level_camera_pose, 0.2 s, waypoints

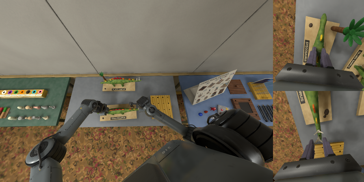R 41 822 155, 0 100 0, -8 0 100, 31. L -284 871 135, 1 100 2, -8 -2 100, 18. Base. Camera 996, 0 93 36, 100 0 0
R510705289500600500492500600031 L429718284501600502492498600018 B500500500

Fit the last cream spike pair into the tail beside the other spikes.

R511707288500600500492500600021 L429722281499600500492500600017
